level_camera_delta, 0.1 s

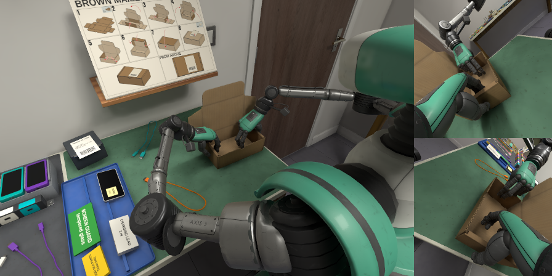R 171 632 733, 9 99 5, -88 10 -47, 66, tips 15 8 124, 24 92 125, 6 87 125, -10 41 65, -22 39 58. L 7 611 648, 18 98 10, -86 21 -46, 10, tips 16 -34 124, 24 -59 125, 6 -59 125, -10 -43 56, -22 -42 51. Base. Camera 1502, -1 64 77, 100 2 0

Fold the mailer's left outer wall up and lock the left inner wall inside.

R503508501501500497499t500500500i500496501m500500500r500499501l500500501 L498506499496499507490t499486495i498506498m499507496r500501499l500500500 B500500500
